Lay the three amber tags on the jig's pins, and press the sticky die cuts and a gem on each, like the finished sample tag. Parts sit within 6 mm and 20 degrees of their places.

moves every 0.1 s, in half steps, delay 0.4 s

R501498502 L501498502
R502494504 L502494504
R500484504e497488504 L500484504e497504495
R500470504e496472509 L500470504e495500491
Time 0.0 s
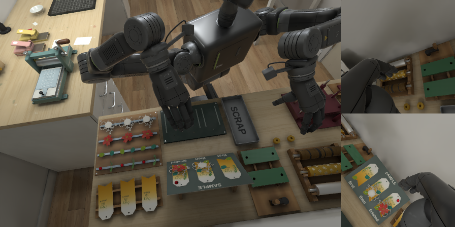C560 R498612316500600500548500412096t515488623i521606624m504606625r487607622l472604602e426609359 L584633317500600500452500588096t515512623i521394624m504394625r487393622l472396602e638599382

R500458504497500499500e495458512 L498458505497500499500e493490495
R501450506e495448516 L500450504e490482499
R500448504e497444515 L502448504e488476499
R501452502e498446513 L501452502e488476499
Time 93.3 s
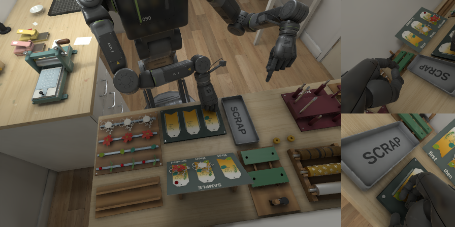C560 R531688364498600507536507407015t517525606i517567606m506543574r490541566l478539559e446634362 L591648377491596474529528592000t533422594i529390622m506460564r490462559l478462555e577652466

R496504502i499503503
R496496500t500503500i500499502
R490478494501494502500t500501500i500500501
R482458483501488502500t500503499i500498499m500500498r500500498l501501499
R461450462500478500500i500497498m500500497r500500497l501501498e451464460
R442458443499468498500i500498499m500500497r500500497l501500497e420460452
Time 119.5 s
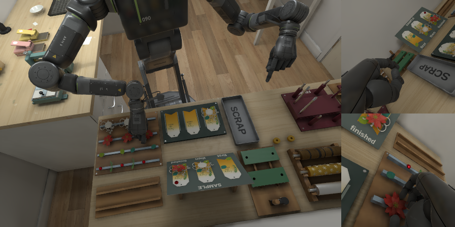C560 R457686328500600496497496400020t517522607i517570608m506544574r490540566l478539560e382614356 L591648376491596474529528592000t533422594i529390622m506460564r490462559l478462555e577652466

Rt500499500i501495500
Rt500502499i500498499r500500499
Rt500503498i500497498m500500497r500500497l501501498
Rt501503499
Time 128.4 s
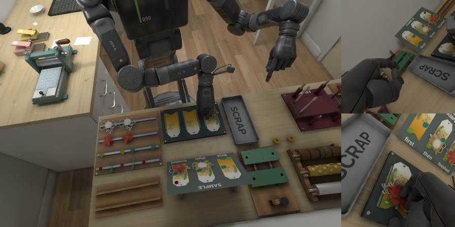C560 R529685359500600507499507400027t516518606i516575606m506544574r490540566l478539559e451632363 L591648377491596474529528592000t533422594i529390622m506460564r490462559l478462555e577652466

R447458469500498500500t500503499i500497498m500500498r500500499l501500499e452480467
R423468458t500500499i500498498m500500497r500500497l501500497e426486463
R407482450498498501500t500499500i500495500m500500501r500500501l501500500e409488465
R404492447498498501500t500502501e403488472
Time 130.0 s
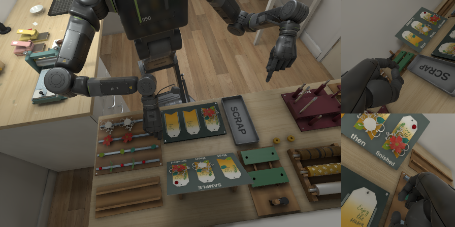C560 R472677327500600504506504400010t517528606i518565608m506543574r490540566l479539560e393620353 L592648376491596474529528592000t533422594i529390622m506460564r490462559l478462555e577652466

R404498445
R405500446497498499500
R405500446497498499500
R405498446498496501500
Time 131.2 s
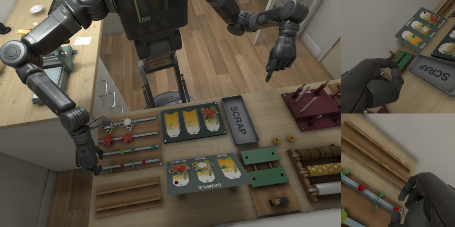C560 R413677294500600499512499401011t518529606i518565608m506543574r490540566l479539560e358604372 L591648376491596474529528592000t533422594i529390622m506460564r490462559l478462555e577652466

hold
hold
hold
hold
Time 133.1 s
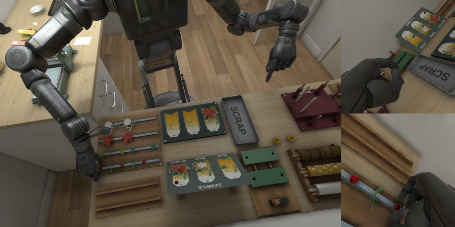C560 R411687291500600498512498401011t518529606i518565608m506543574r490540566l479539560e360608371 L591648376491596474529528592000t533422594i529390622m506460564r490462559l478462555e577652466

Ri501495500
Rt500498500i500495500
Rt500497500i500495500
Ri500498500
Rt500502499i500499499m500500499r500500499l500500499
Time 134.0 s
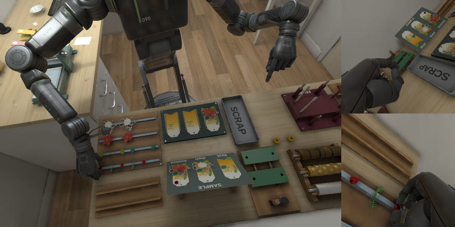C560 R411687291500600498512498401005t518530606i519557608m506543574r490540566l479539560e360608371 L591648376491596474529528592000t533422594i529390622m506460564r490462559l478462555e577652466

Rm500500498
hold
hold
R500498500
R500496500
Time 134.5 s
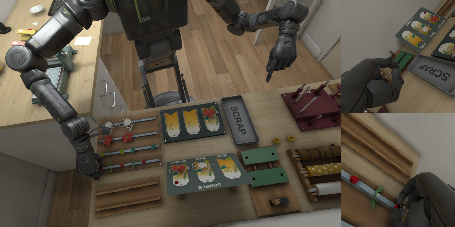C560 R411687291500600498512498401003t518533606i518558608m507544570r490541562l478540556e360608371 L591648376491596474529528592000t533422594i529390622m506460564r490462559l478462555e577652466

hold
R501492502
R506478503
R517462507
R543458516
R571462526501500502500
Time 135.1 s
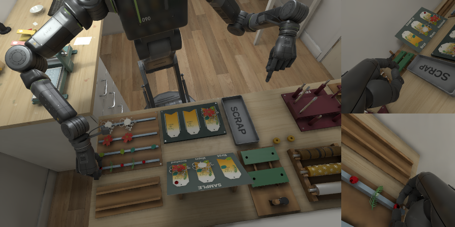C560 R411686291500600498512498401002t518533606i518557608m507544569r490541562l478540556e360607371 L591648376491596474529528592000t533422594i529390622m506460564r490462559l478462555e577652466

R590476533e527506474
R601486536e537510467
R604494537e545516465
R604498537e551522464
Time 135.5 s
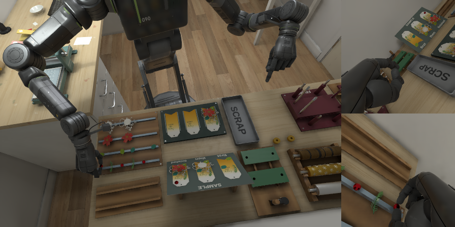C560 R415680292500600498512498401002t518533606i518557608m507543569r490541562l478540556e360606371 L591648376491596474529528592000t533422594i529390622m506460564r490462559l478462555e577652466

R604500537e557524462
R603500540e564526463
R603498540502500499500e570526465
R602498538e575524466
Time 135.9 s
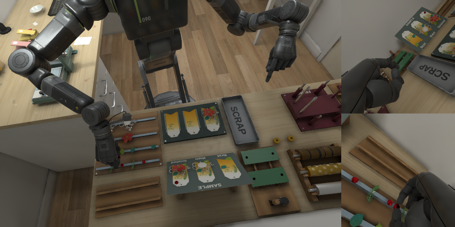C560 R435677300500600498512498401002t518533606i518557608m507543569r490541562l478540556e367608365 L591648376491596474529528592000t533422594i529390622m506460564r490462559l478462555e577652466

R602500538e581524470
R602498538e588522473
R604498537e594522477
R601500536e594520481
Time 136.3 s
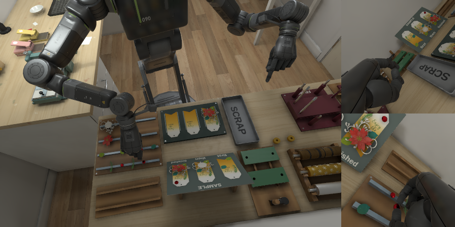C560 R458677308500600499512499401002t518533606i518557608m507543569r490541562l478540556e380613357 L591648376491596474529528592000t533422594i529390622m506460564r490462559l478462555e577652466

R601498539e597516486
R601498539501500502500
R601498536
R602498538
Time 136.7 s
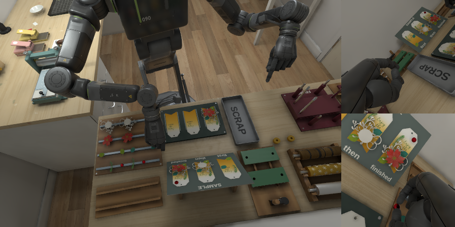C560 R480677316500600499512499401002t518533606i518557608m507543569r490541562l478540556e398618351 L592648376491596474529528592000t533422594i529390622m506460564r490462559l478462555e577652466

R598498538e597506511
R595500537e595502517
R581506532e584504521
R566516526e567506523
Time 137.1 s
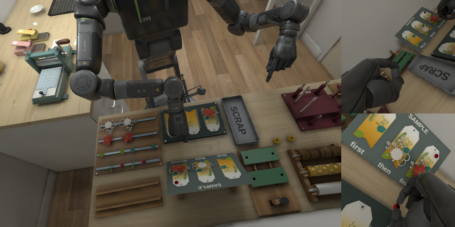C560 R502677324499600500512500401002t518533606i518557608m507543569r490541562l478540556e420622350 L592648376491596474529528592000t533422594i529390622m506460564r490462559l478462555e577652466

R541524517
R521526509
R506516503501500497500
R501504502
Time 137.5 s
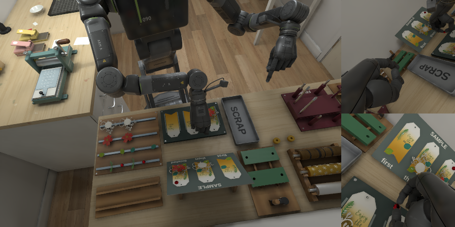C560 R522678331499600500512500401002t518533606i518557608m507543569r490541562l478540556e440623353 L592648376491596474529528592000t533422594i529390622m506460564r490462559l478462555e577652466

hold
hold
hold
hold
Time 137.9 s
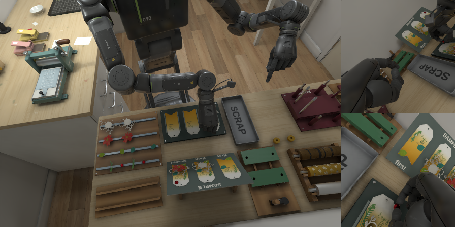C560 R528683334499600500512500401002t518533606i518557608m507543569r490541562l478540556e446625356 L592648376491596474529528592000t533422594i529390622m506460564r490462559l478462555e577652466

R496498500
hold
R496498500
hold
hold
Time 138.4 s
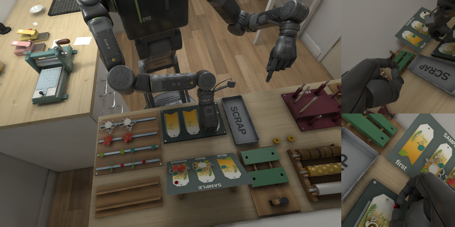C560 R529683334500600500512500401002t518533606i518557608m507543569r490541562l478540556e446625357 L592648376491596474529528592000t533422594i529390622m506460564r490462559l478462555e577652466

hold
R498506501500498500500t500503498i501497499m500500499r500500499
R498516501m500500498r500501498l500500498
R498520501t500503498i501496499m500500497
R498514501r500501498l500501498
R498508501m500501498r500501498
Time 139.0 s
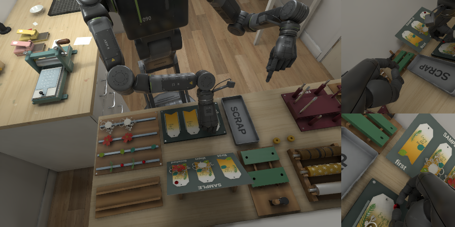C560 R528683334500600500512500401002t518533606i518557608m507543569r490541562l478540556e446625356 L592648376491596474529528592000t533422594i529390622m506460564r490462559l478462555e577652466

R498506501l501501499
R498506501
R498506501
R496510502i501495497m500500499r500500499l500500499
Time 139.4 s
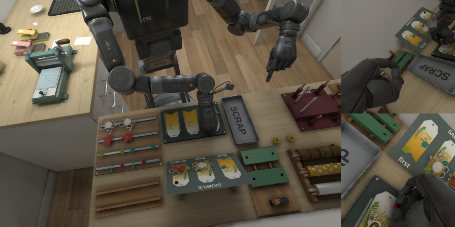C560 R528687334499600500513500401002t518534606i519558609m507544566r490542559l478541554e446627357 L592648376491596474529528592000t533422594i529390622m506460564r490462559l478462555e577652466

R496512500t500504498i501494497
R497512499m500500498r500500498l500500499
Rt500505497i500493497
Rt501506497i501492497r500501499l500501499
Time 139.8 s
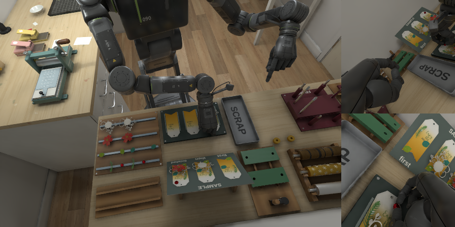C560 R528687334500600500513500401002t518534606i519558608m507545565r490542558l479541553e446627358 L591648377491596474529528592000t533422594i529390622m506460564r490462559l478462555e577652466

Rt501507497i501491497
R496510500
R496506500r499500499
R496502500t501505497i501493497r500500499
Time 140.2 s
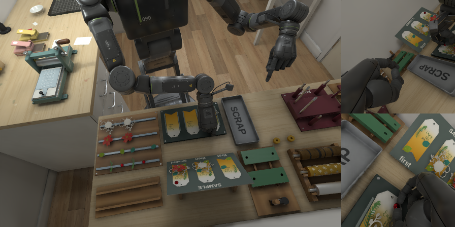C560 R528688334500600500513500401002t517534606i518558607m507545563r490542557l478541552e446628358 L591648377491596474529528592000t533422594i529390622m506460564r490462559l478462555e577652466

Rt500502499i500498499r501500500
Rt500499500i500501500r500500501
Rt500498500i500502500
Rt500497500i500502500
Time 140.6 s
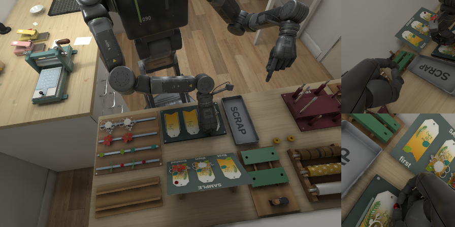C560 R528688334500600500513500401002t517534606i518558608m507545563r490543556l478542551e446628358 L592648377491596474529528592000t533422594i529390622m506460564r490462559l478462555e577652466

Rt500497500i499503500
Ri499504501
Rt500500499i499504501
Rt500501500i499504501
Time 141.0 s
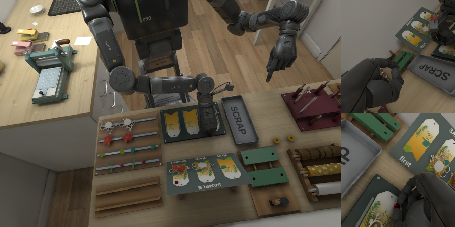C560 R528688334500600500513500401004t517532606i518558607m507545563r490543557l478542551e446628358 L592648376491596474529528592000t533422594i529390622m506460564r490462559l478462555e577652466

R498498501
R497490499t500497501i499506501m500500501l500499501
R489472497i499507501m500499505r500500502l501498503
R476454493499498498500i500504500m500498507r500497504l501497504
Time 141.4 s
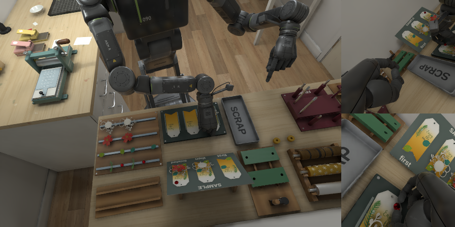C560 R528688334500600500513500401008t517530605i518561607m507545563r490543557l478542551e446628358 L592648376491596474529528592000t533422594i529390622m506460564r490462559l478462555e577652466

R446450484499496498500i500500499m500499507r500499504l500499504e444474469
R420458475497494499500i500498500m500500505r500497504l500499503e420474466
R402472471498492501500m500501504r500498503e403480472
R395484470500492500500r500499503l501500502e395486482
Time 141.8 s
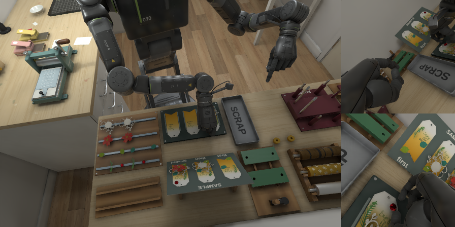C560 R527684333500600500513500401013t517528606i517568608m507544567r490543558l478541553e445627357 L592648376491596474529528592000t533422594i529390622m506460564r490462559l478462555e577652466

R394492468500492500500e392486490
R393498467497492499500l500500502e390486498
R396498467497492499500r500501502e392484506
R393498467497492499500e394482514
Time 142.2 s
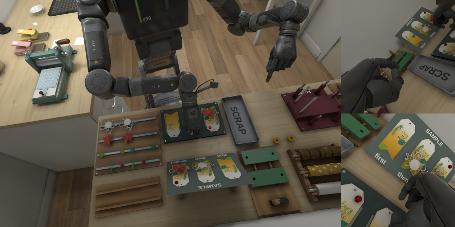C560 R510677328500600499518499402012t517528606i517567608m507543573r490539563l478539557e429622351 L591648376491596474529528592000t533422594i529390622m506460564r490462559l478462555e577652466

R396498467498492501500e399478518
R399500468498492501500l501500501e406476523
R412502472500494500500e420478525
R424506477499496498500
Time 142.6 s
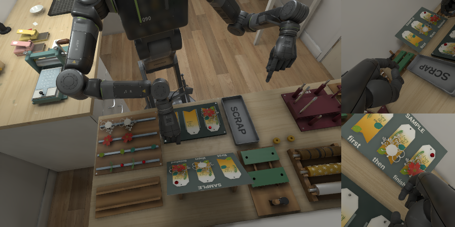C560 R488677321501600497524497403012t517528606i517567608m507544574r490540566l478539559e406619350 L592648376491596474529528592000t533422594i529390622m506460564r490462559l478462555e577652466

R449516485
R468522492500498500500
R486516496
hold
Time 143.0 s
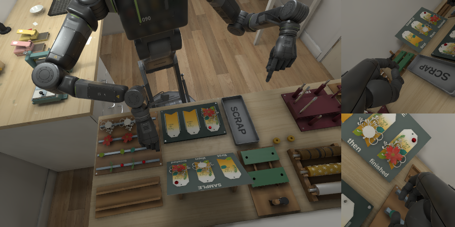C560 R468677314501600496528496404012t517528606i517567608m507544574r490541566l479539560e386615355 L591648376491596474529528592000t533422594i529390622m506460564r490462559l478462555e577652466

hold
hold
hold
hold
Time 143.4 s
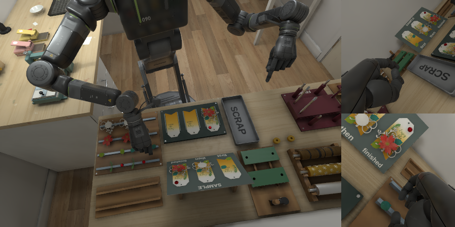C560 R463681313501600496530496405012t517528606i517567608m507544574r490541566l479539560e380614358 L591648376491596474529528592000t533422594i529390622m506460564r490462559l478462555e577652466

R511516503500494500500
R521532505500486500500
R516532505
R505520502
R500510500
R498506501499500498500
